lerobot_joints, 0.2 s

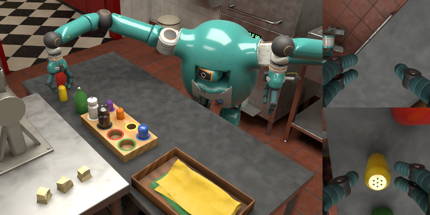R joints 97 112 -76 74 -72 88 11, 426 -641 67, 0 0 -100, -91 43 0, 47, tips 0 -33 145, 12 32 147, -12 32 146. L joints 134 90 -76 112 -64 102 65, 437 268 185, 1 0 -100, 98 17 1, 49, tips 0 34 145, 12 -33 146, -12 -33 146. Torso joints 360. Base. Camera 1552 228 902, -78 -26 -57, -33 95 0
{"right_j1.pos": 96.8, "right_j2.pos": 111.6, "right_j3.pos": -75.7, "right_j4.pos": 73.6, "right_j5.pos": -71.9, "right_j6.pos": 87.7, "right_j7.pos": 11.5, "right_grip.pos": 38, "right_thumb_x.pos": 0.0, "right_thumb_y.pos": -32.6, "right_thumb_z.pos": 145.3, "right_index_x.pos": 11.5, "right_index_y.pos": 31.7, "right_index_z.pos": 146.6, "right_middle_x.pos": -11.5, "right_middle_y.pos": 32.3, "right_middle_z.pos": 146.4, "left_j1.pos": 134.3, "left_j2.pos": 89.7, "left_j3.pos": -76.4, "left_j4.pos": 112.5, "left_j5.pos": -63.8, "left_j6.pos": 102.1, "left_j7.pos": 65.5, "left_grip.pos": 39, "left_thumb_x.pos": 0.0, "left_thumb_y.pos": 33.5, "left_thumb_z.pos": 145.4, "left_index_x.pos": 11.5, "left_index_y.pos": -32.5, "left_index_z.pos": 146.4, "left_middle_x.pos": -11.5, "left_middle_y.pos": -32.6, "left_middle_z.pos": 146.3, "t1.pos": 360.2, "forward.pos": 0.0, "left.pos": 0.0, "turn_left.pos": 0.0}

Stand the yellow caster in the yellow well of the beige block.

{"right_j1.pos": 96.2, "right_j2.pos": 111.6, "right_j3.pos": -76.1, "right_j4.pos": 73.9, "right_j5.pos": -71.5, "right_j6.pos": 86.8, "right_j7.pos": 11.4, "right_grip.pos": 38, "right_thumb_x.pos": 0.0, "right_thumb_y.pos": -33.3, "right_thumb_z.pos": 146.1, "right_index_x.pos": 11.5, "right_index_y.pos": 32.3, "right_index_z.pos": 147.4, "right_middle_x.pos": -11.5, "right_middle_y.pos": 31.3, "right_middle_z.pos": 146.4, "left_j1.pos": 134.3, "left_j2.pos": 89.7, "left_j3.pos": -76.4, "left_j4.pos": 112.5, "left_j5.pos": -63.8, "left_j6.pos": 102.1, "left_j7.pos": 65.5, "left_grip.pos": 39, "left_thumb_x.pos": 0.0, "left_thumb_y.pos": 32.9, "left_thumb_z.pos": 145.4, "left_index_x.pos": 11.5, "left_index_y.pos": -32.0, "left_index_z.pos": 146.3, "left_middle_x.pos": -11.5, "left_middle_y.pos": -32.9, "left_middle_z.pos": 146.3, "t1.pos": 360.2, "forward.pos": -0.1, "left.pos": 0.0, "turn_left.pos": 0.0}
